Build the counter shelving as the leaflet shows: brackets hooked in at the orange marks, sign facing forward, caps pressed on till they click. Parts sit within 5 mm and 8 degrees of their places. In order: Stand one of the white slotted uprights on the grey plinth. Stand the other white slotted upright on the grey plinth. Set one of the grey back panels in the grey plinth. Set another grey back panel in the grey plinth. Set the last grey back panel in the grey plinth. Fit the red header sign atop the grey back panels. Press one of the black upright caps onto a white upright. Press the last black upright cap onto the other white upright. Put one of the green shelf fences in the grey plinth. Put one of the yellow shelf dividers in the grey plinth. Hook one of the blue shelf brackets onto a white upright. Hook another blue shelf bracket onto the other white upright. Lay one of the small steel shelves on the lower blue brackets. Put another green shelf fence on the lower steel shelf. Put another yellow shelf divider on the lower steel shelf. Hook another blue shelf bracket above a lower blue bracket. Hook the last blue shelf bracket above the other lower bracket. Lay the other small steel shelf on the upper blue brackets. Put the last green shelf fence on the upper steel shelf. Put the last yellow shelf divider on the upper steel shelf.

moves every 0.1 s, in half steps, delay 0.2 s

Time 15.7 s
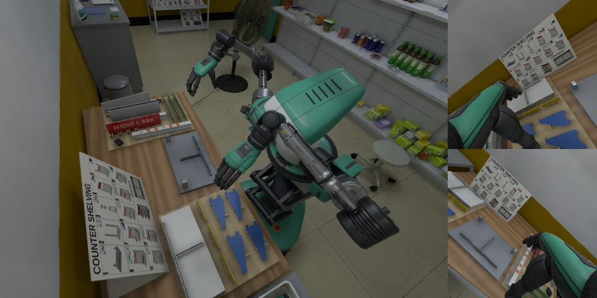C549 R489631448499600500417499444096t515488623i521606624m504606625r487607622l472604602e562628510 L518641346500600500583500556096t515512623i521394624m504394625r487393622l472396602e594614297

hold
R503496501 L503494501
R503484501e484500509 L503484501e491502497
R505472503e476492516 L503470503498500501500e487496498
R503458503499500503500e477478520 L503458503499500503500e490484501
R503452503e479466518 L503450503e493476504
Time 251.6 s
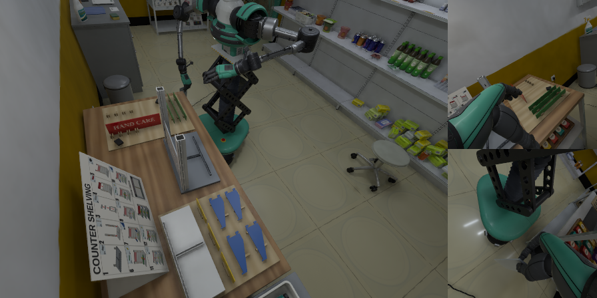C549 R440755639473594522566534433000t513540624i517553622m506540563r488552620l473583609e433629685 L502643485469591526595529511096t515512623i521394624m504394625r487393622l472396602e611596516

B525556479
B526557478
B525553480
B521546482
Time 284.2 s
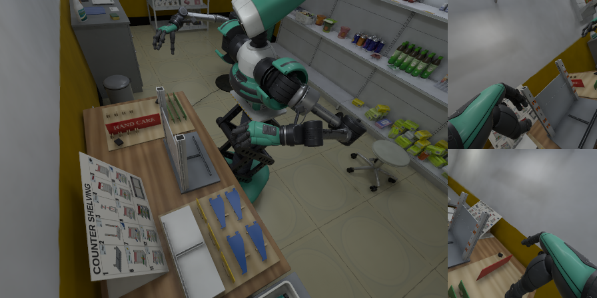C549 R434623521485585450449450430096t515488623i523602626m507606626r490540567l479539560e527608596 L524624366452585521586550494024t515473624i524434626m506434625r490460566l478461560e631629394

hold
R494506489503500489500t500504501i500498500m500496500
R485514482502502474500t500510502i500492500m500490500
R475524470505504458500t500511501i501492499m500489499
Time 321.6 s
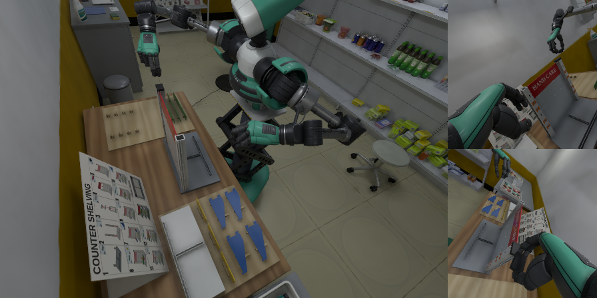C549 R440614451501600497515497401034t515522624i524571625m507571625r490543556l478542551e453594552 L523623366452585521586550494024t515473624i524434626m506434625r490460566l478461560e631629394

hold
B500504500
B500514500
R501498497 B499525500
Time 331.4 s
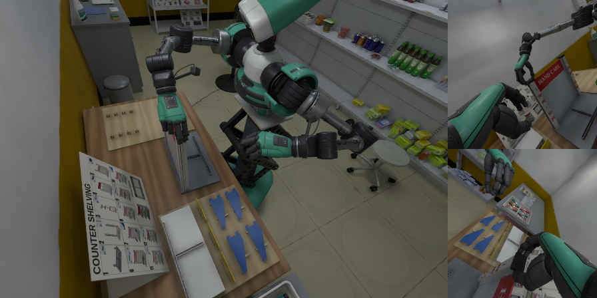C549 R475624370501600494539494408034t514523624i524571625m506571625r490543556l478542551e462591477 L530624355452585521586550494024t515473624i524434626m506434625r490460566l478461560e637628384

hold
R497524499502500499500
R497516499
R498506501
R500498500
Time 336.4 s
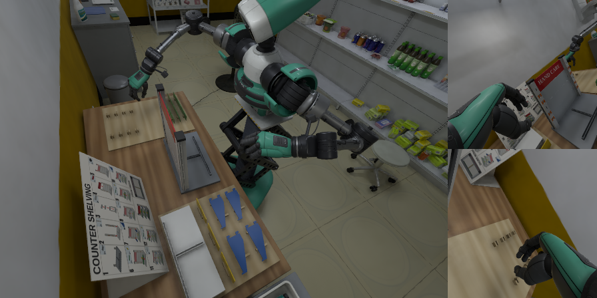C549 R407666476485598512431498428014t515532625i523561625m506561625r490540566l478539560e471602561 L530624355452585521586550494024t515473624i524434626m506434625r490460566l478461560e637628383

R573550587482530496500
R580548575479530494500
R577554561482526496500
R561560545486520496500
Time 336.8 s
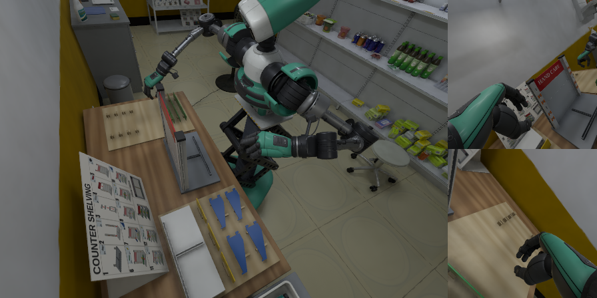C549 R419678496489599505418493444014t515532625i523561625m506561625r490540566l478539560e489609576 L530624355452585521586550494024t515473624i524434626m506434625r490460566l478461560e637628384

R536558526
R514548510497504499500
R503530501
R500512500
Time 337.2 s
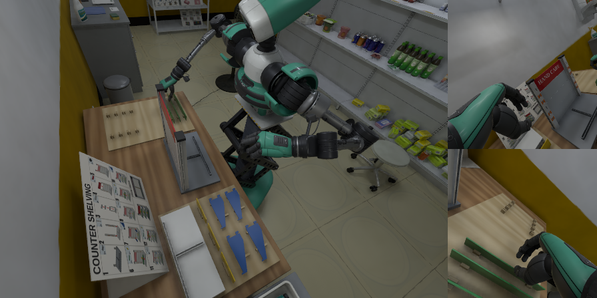C549 R431689505491600496410490457014t515532625i523561625m506561625r490540566l478539560e503610582 L530624355452585521586550494024t515473624i524434626m506434625r490460566l478461560e637628384

hold
hold
hold
hold
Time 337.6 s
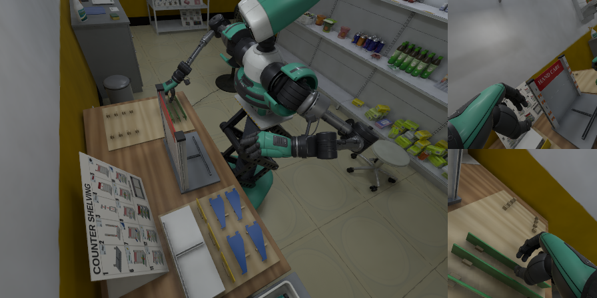C549 R431693506491600496410490457014t515532625i523561625m506561625r490540566l478539560e502610581 L530624355452585521586550494024t515473624i524434626m506434625r490460566l478461560e637628384

R497500499
hold
R499498498
hold
hold
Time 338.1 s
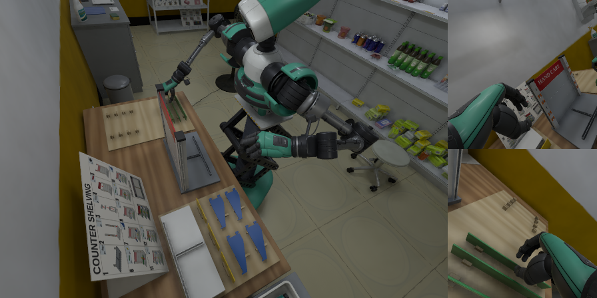C549 R431693505491600496410490457014t515532625i523561625m506561625r490540566l478539560e501610581 L530624355452585521586550494024t515473624i524434626m506434625r490460566l478461560e637628384

R497516499498502501500e484494495
R494534496e469494489
R496542495e464496487
R499536498498500501500e472498491
R500520500
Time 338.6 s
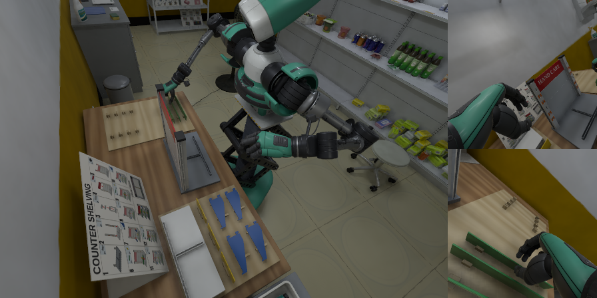C549 R431696505491599495410490458014t515532625i523561625m506561625r490540566l478539560e498610580 L530624355452585521586550494024t515473624i524434626m506434625r490460566l478461560e637628384

hold
hold
hold
Rt500504500i500497500m500497500
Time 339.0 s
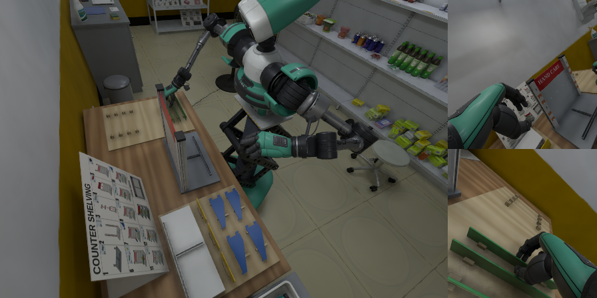C549 R430701504491599494410489458014t515532625i523561625m506561625r490540566l478539560e494609579 L530624355452585521586550494024t515473624i524434626m506434625r490460566l478461560e637628384

R500500500t500506500i500495500m500495500
Ri500495500m500495500
Rt500505500i500494500m500495500
Rt500505500i500494500m500495500
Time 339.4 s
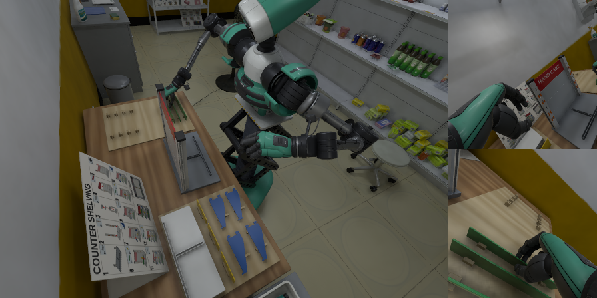C549 R430701504491599494410489458006t515536625i523558626m506558625r490540566l478539560e494609579 L530624355452585521586550494024t515473624i524434626m506434625r490460566l478461560e637628384

Rt500505500i500495500m500495500
Rt500505498i500497499m500498499l501500499
Rt501512495i499495497m500496497r500500498l501500498
Rt502519492i498492496m499493495r500500497l501500497
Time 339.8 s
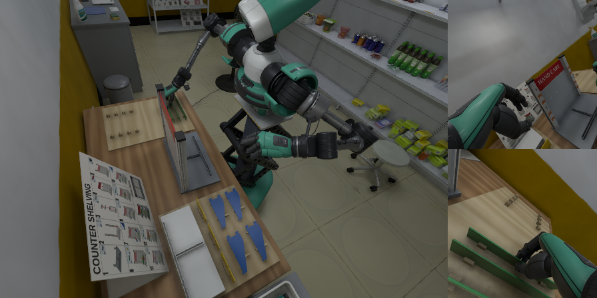C549 R430701504491599494410489458000t515539626i524553626m506554626r490540566l478539560e494609579 L530624355452585521586550494024t515473624i524434626m506434625r490460566l478461560e637628384

Rt502519492i497491496r500500497
Ri497490496m499492496r500500497l501500497
Rr500500497
Rr500500497l501500498
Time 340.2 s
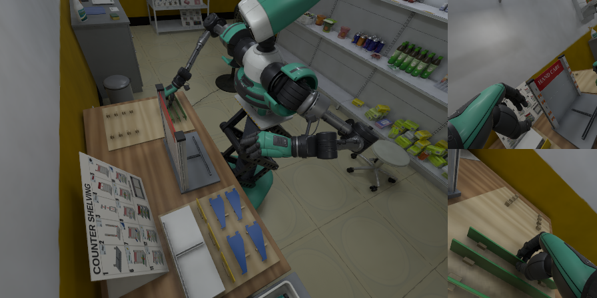C549 R430701504491599494410489458000t515541624i524554626m506554625r490540563l479539557e494609579 L530624355452585521586550494024t515473624i524434626m506434625r490460566l478461560e637628384

Rr500500497l500500498
hold
R500496500r500501497l500500498
R500476500
R497452497
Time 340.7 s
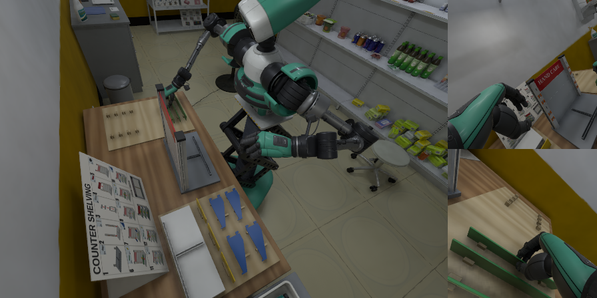C549 R430701504491599494410489458000t515541624i523554625m506554625r491540559l479539554e494609579 L530624355452585521586550494024t515473624i524434626m506434625r490460566l478461560e637628384

R487430479r499501499l500501499
R474420460
R461418441
R454424433r500501499l500501499
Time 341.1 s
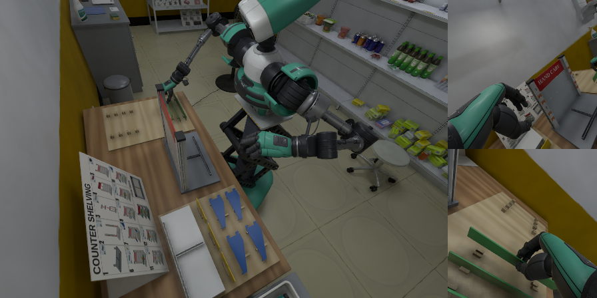C549 R429691502490599494410489458000t515541624i523554625m506554625r490541557l479540552e497608580 L530624355452585521586550494024t515473624i524434626m506434625r490460566l478461560e637628384

R451426428
R451426428
R452426425
R453426427e432486447
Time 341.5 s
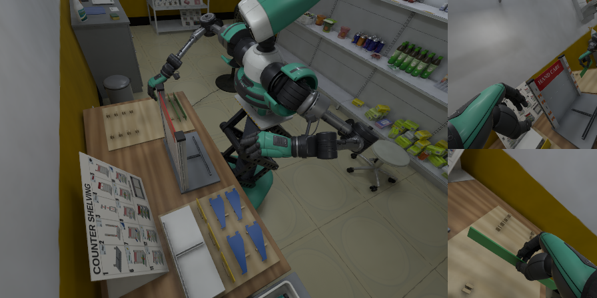C549 R420675489491599494410489458000t515541624i523554625m506554625r490542556l478541551e488608576 L530624355452585521586550494024t515473624i524434626m506434625r490460566l478461560e637628384

R453426427
R451422430501502502500
R457412434
R462398443
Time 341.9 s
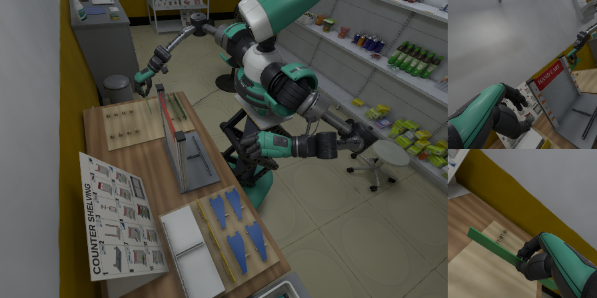C549 R410660474491599494410489458000t515541624i523554625m506554625r490542556l478541551e475606566 L530624355452585521586550494024t515473624i524434626m506434625r490460566l478461560e637628384

R474384460
R490378476e486460477
R513376483
R535382478
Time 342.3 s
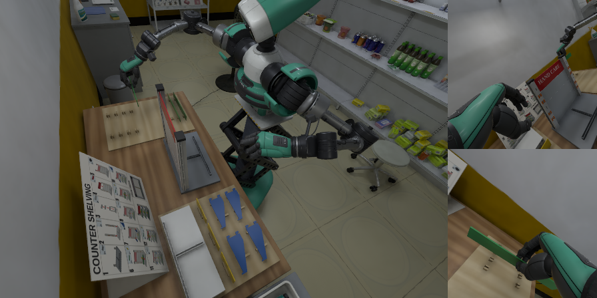C549 R404639464491599494410489459000t515541624i523554625m506554625r490542556l478541551e466601556 L530624355452585521586550494024t515473624i524434626m506434625r490460566l478461560e637628384

R559400468
R578416455499500498500
R594440447e492460469
R603460442
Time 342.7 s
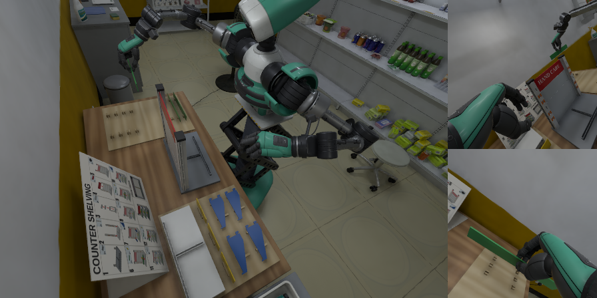C549 R412617459490599494410489459000t515541624i523554625m506554625r490542556l478541551e465593552 L530624355452585521586550494024t515473624i524434626m506434625r490460566l478461560e637628384

R609478442500502500500
R611490440499502498500
R613498439
R611500440e488462432
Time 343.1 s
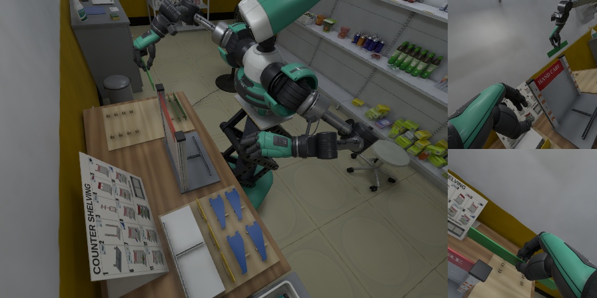C549 R434609447490599493409489459000t515541624i523554625m506554625r490542556l478541551e462586545 L530624355452585521586550494024t515473624i524434626m506434625r490460566l478461560e637628384

R611498440e492456425
R611500440e497454415
R611512440499502498500
R603530442
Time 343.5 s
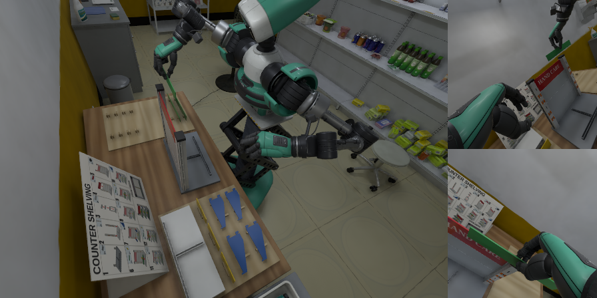C549 R456609435492599493409490460000t515541624i523554625m506554625r490542556l478541551e460579532 L530624355452585521586550494024t515473624i524434626m506434625r490460566l478461560e637628384

R589558451
R575584460e499504416
R565604468e499514420
R556610471e499522422
